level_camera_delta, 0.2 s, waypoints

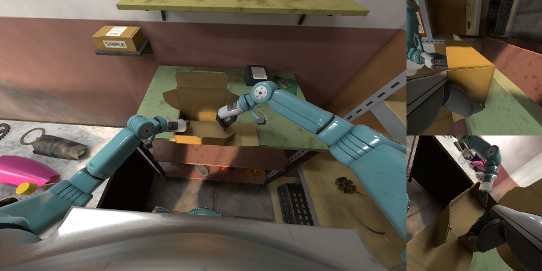R 97 491 377, 0 99 10, -100 0 9, 0, tips 16 39 123, 21 50 124, 3 51 125. L -108 517 401, -1 70 72, -100 -3 1, 5, tips 20 -34 124, 21 -54 124, 4 -55 124. Base. Head 4 57. Camera 1340, 0 84 54, 100 0 0

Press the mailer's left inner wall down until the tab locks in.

R501499501500500500500t504533482i498479488m502489494 L500504499507505497495t497486496i500504498m500502499 B500500500
